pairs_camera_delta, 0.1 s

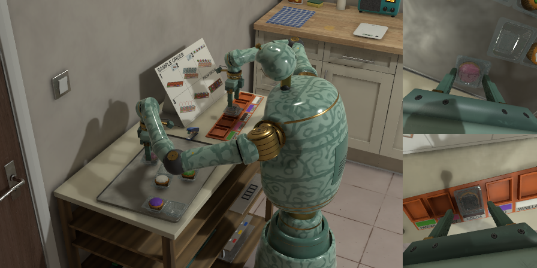R 149 -157 2521, 1 85 52, 39 -48 78, 79. L -205 77 2201, 1 84 54, -18 53 -83, 59. Base. Camera 1275, -1 -85 -53

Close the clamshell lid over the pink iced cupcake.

L: position x=+0 y=+1 z=+1 rotation rx=+1.0 ry=+0.0 rz=+0.0 grip=-4 | base forward=+0 left=+0 turn_left=+0.0
